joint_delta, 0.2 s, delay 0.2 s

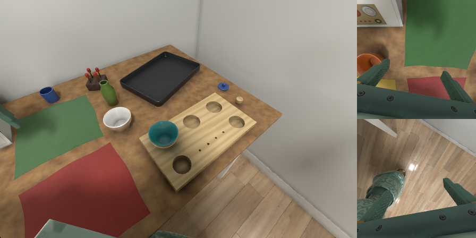R joints 39 142 -28 118 162 -92 25, 311 -477 266, 0 0 -100, 0 -100 0, 110. L joints 119 112 -89 121 142 -132 96, 298 521 139, 1 -1 -100, 60 -80 1, 110. Torso joints 215. Base. Head 11 51. Camera 195 15 442, 61 12 -78, 20 -98 0

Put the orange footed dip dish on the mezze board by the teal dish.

R502501500500501499500500 L483633518490478491413500 B500500500
